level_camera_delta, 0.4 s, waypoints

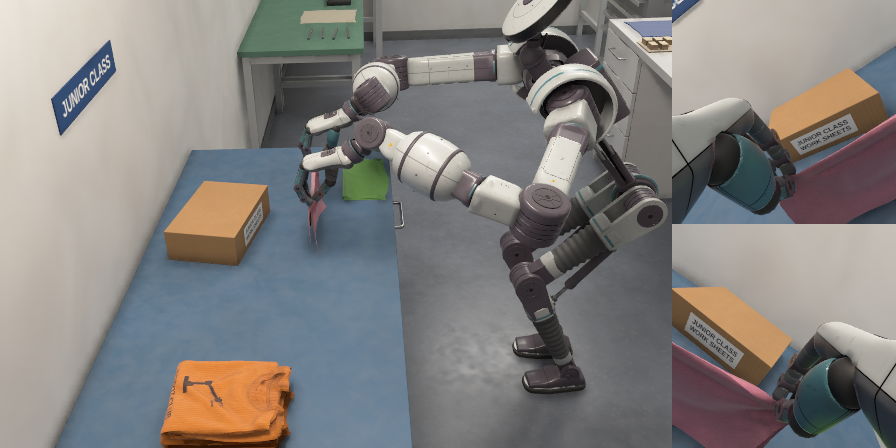R -97 930 1948, -26 97 1, -97 -26 2, 0, tips 22 53 151, 30 68 154, 6 67 153. L -100 930 1719, -26 97 1, 97 26 -2, 0, tips 23 -51 151, 31 -68 154, 6 -64 152. Base. Camera 1892, -2 51 86, 100 4 0

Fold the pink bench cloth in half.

R497499500500500500500t503519492i499486495m500497498 L496499499500500500500t501481493i499515494m500502499 B500500500
